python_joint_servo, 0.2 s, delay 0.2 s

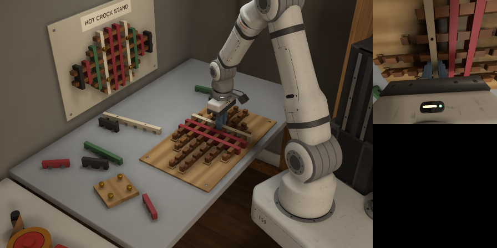R joints 95 23 124 0 33 -25, 20 -421 826, 0 0 -100, 94 33 0, 13. Torso joints 416. Base. Camera 803 534 1671, -46 -69 -56, -83 56 -2
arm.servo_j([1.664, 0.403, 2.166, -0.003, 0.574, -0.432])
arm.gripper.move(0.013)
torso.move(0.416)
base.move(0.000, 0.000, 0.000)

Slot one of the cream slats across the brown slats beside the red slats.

arm.servo_j([1.664, 0.408, 2.168, -0.003, 0.566, -0.432])
arm.gripper.move(0.027)
